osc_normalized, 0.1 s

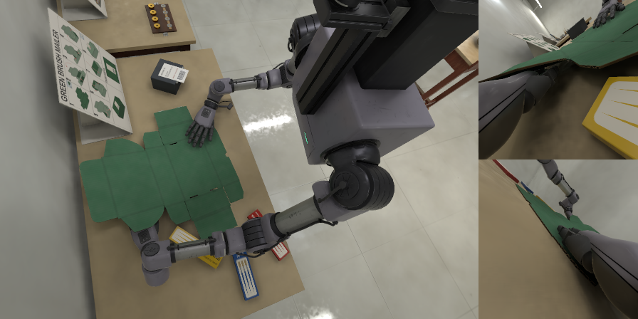R 331 -203 727, 22 36 -91, 38 82 42, 31, tips 55 104 74, 30 145 95, 5 154 98, -20 147 95, -44 122 84. L 554 178 750, 12 -31 -94, -34 88 -33, 30, tips 55 -104 74, 30 -142 97, 5 -154 101, -20 -144 98, -44 -120 88. Base. Camera 393 329 1718, -20 -37 -91, -98 12 17

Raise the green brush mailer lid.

[0.002, 0.000, 0.000, 0.000, 0.000, 0.000, 0.68, 0.006, 0.001, -0.002, 0.000, 0.000, 0.000, 0.000, 0.000, 0.000, 0.000, 0.000, 0.000, 0.000, 0.000, 0.000, -0.048, -0.043, 0.056, 0.000, 0.000, 0.000, 0.38, 0.000, 0.000, 0.000, 0.000, 0.000, 0.000, 0.000, 0.000, 0.000, 0.000, 0.000, 0.000, 0.000, 0.000, 0.000, 0.000, 0.000, 0.000]
